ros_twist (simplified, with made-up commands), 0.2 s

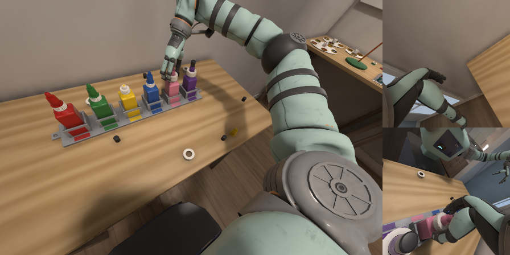R 561 -249 119, 0 1 -100, -51 86 1, 47, tips 13 9 104, 18 69 105, 3 69 105. L 441 387 285, 0 1 -100, -95 -30 0, 81, tips 13 10 103, 18 -89 104, 3 -90 105. Base. Camera 217 -47 406, 38 -41 -83, -53 -83 17

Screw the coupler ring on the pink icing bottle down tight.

right_twist: {linear: {x: -0.001, y: 0.001, z: -0.001}, angular: {x: -0.01, y: 0.01, z: 2.02}}
right_gripper: {position: 0.047}
right_thumb: {thumb_x: 0.000, thumb_y: 0.000, thumb_z: 0.000}
right_index: {index_x: 0.000, index_y: 0.000, index_z: 0.000}
right_middle: {middle_x: 0.000, middle_y: 0.000, middle_z: 0.000}
left_twist: {linear: {x: 0.000, y: 0.002, z: -0.001}, angular: {x: 0.00, y: 0.00, z: 0.00}}
left_gripper: {position: 0.081}
left_thumb: {thumb_x: 0.000, thumb_y: 0.000, thumb_z: 0.000}
left_index: {index_x: 0.000, index_y: 0.000, index_z: 0.000}
left_middle: {middle_x: 0.000, middle_y: 0.000, middle_z: 0.000}
cmd_vel: {linear: {x: 0.000, y: 0.000}, angular: {z: 0.00}}
